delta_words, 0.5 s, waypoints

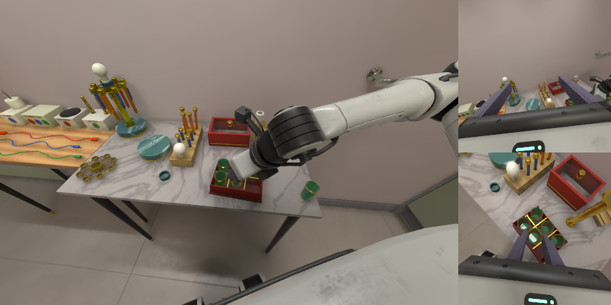R 27 367 274, -26 88 39, 83 0 55, 38. L -330 -9 153, 27 25 93, 96 1 -28, 128. Base. Head -17 46. Camera 471, 0 72 70, 100 0 0

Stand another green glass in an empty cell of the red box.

R right 1 down 39 tipaway 0 open 17 L right 0 B500500500
